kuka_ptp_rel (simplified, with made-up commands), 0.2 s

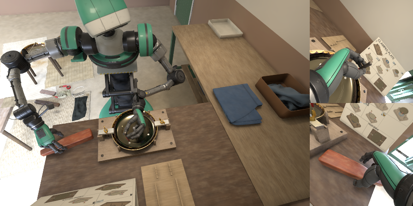R joints 91 74 -84 101 95 -45 9, 569 -273 12, -9 26 -96, 94 33 -1, 70, tips 15 4 125, 24 89 126, 6 90 125, -10 40 66, -22 39 59. L joints 42 40 -44 122 -19 -51 152, 618 73 121, 69 -72 -11, -72 -69 5, 8, tips 15 -35 124, 24 -57 125, 6 -58 125, -10 -43 56, -22 -41 51. Torso joints 140. Base. Camera 955 143 796, -60 9 -80, 12 99 2

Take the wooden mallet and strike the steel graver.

R: PTP_REL {A1 -1.78, A2 -0.35, A3 -0.49, A4 -0.65, A5 -0.37, A6 2.04, A7 -0.78}
R: GRIP(70.6)
L: GRIP(0.0)
